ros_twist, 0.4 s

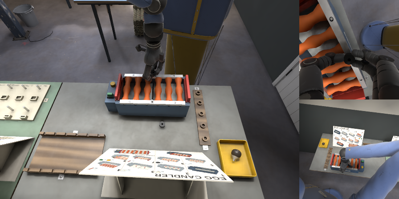R 476 -75 950, 0 0 -100, -99 17 0, 16, tips 0 -22 158, 15 15 160, -15 17 159. Base. Camera 1013 112 1570, -52 -20 -83, -34 94 -2

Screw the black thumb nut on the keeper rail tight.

twist: {linear: {x: 0.001, y: 0.001, z: 0.000}, angular: {x: 0.01, y: 0.01, z: -1.79}}
gripper: {position: 0.001}
thumb: {thumb_x: 0.000, thumb_y: 0.000, thumb_z: 0.000}
index: {index_x: 0.000, index_y: 0.000, index_z: 0.000}
middle: {middle_x: 0.000, middle_y: 0.000, middle_z: 0.000}
cmd_vel: {linear: {x: 0.000, y: 0.000}, angular: {z: 0.000}}
